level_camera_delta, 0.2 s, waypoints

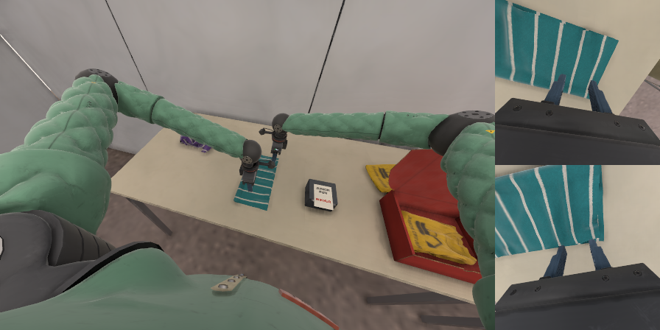R 141 631 602, -4 100 1, 23 0 97, 44. L 18 631 425, 5 100 -1, -22 0 -97, 44. Base. Head 17 49. Camera 710, 0 76 65, 100 0 0

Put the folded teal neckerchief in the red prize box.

R500491488500500503500 L475491523500500498500 B500500500 E499500
